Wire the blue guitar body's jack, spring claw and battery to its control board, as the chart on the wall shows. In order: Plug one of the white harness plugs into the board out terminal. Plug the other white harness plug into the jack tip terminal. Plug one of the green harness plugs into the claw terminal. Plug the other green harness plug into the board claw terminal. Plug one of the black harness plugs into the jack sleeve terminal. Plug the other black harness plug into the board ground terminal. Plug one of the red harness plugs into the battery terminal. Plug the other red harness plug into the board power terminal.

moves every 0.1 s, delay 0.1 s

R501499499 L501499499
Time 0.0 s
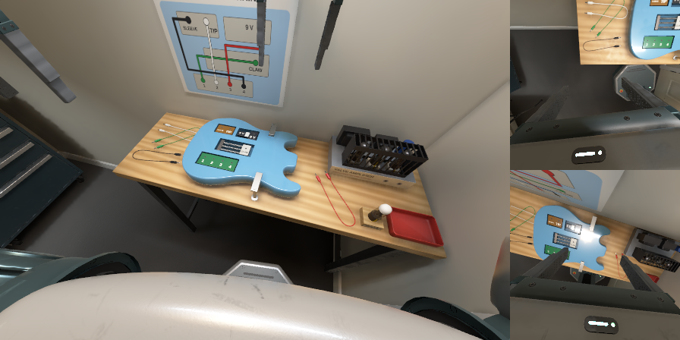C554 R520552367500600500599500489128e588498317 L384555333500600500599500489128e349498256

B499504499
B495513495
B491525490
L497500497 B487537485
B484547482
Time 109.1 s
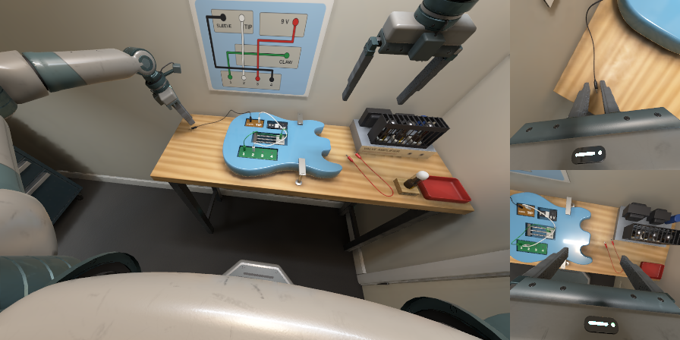C554 R576567354502598521599500489128e640511287 L429627402526595516552500414026e368544320

L501519499
L500515498e504506505
L500508499500500500500
hold
hold
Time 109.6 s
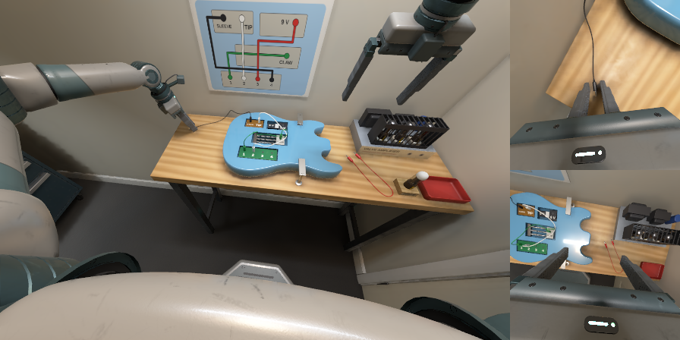C554 R576568354502598521599500489128e640511287 L429635402527595516552500415026e368547320

L500500498500500500474
hold
hold
hold
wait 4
L501488498500502500500
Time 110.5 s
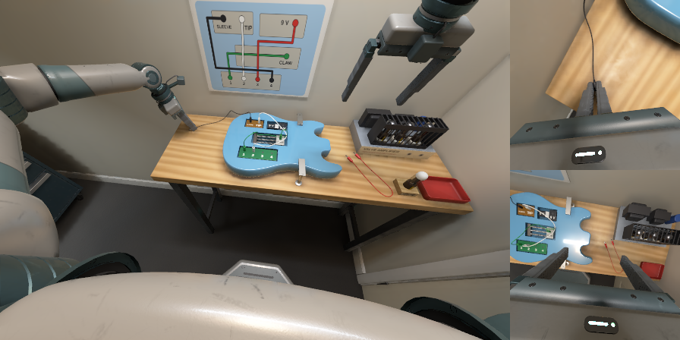C554 R576568354502598521599500489128e640511287 L429635402527595516552500415008e368547320

L504477496500506501500
L512471490500516501500
L521475483499525502500
L529485476499532501500
L533496472499535501500e513501511
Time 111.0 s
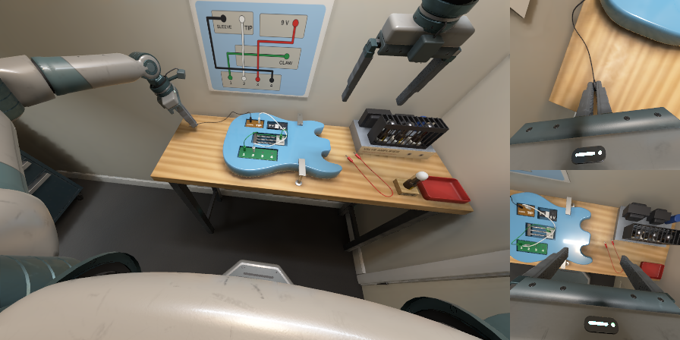C554 R576568354502598521599500489128e640511287 L434626397528595509530500405008e369545321

L532508472500536499500e514505512
L528516475500534498500
L518520483500524498500
L509519491
L503514496
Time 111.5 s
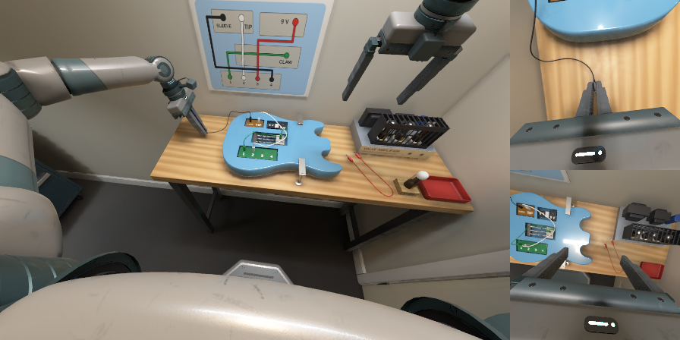C554 R576567354502598521599500489128e640511287 L444632389531595497490500401008e373548325

L501508498
hold
hold
hold
L500499499500500501518
